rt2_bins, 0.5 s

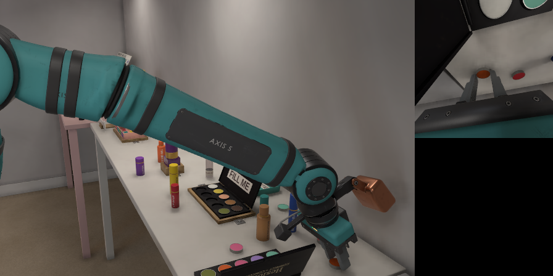R 735 -345 18, 41 -14 -90, 31 95 0, 29. Camera 79 -654 492, 65 70 -30, 73 -68 0

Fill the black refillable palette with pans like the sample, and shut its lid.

0 128 132 156 127 127 130 192
